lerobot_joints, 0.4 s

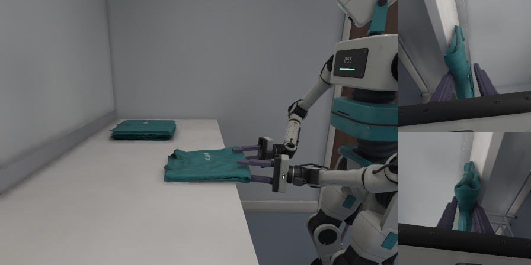R joints 24 33 -80 93 -76 -55 28, 525 -80 25, 96 27 0, 0 0 -100, 33. L joints 26 32 -83 93 -73 -59 27, 523 76 27, 97 -25 0, 0 0 100, 45. Torso joints 378. Base. Camera 656 951 399, 2 -97 -26, -100 -2 1
{"right_j1.pos": 23.8, "right_j2.pos": 33.2, "right_j3.pos": -80.1, "right_j4.pos": 92.8, "right_j5.pos": -75.6, "right_j6.pos": -54.9, "right_j7.pos": 28.0, "right_grip.pos": 26, "left_j1.pos": 25.7, "left_j2.pos": 32.4, "left_j3.pos": -83.2, "left_j4.pos": 93.2, "left_j5.pos": -72.9, "left_j6.pos": -58.5, "left_j7.pos": 26.9, "left_grip.pos": 35, "t1.pos": 378.4, "forward.pos": 0.0, "left.pos": 0.0, "turn_left.pos": 0.0}

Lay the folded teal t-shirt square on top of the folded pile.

{"right_j1.pos": 23.5, "right_j2.pos": 32.4, "right_j3.pos": -80.4, "right_j4.pos": 90.4, "right_j5.pos": -77.2, "right_j6.pos": -55.0, "right_j7.pos": 30.0, "right_grip.pos": 15, "left_j1.pos": 25.3, "left_j2.pos": 31.4, "left_j3.pos": -83.5, "left_j4.pos": 90.8, "left_j5.pos": -74.3, "left_j6.pos": -58.5, "left_j7.pos": 28.7, "left_grip.pos": 16, "t1.pos": 378.5, "forward.pos": 0.1, "left.pos": 0.0, "turn_left.pos": 0.0}
